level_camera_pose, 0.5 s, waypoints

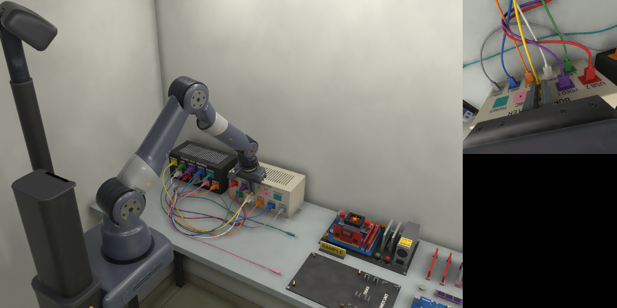R 75 932 1414, 14 97 21, -84 0 54, 9. Base. Camera 1825, 0 48 88, 100 1 0
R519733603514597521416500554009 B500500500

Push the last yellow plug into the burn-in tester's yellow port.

R519733603514597522416500554024
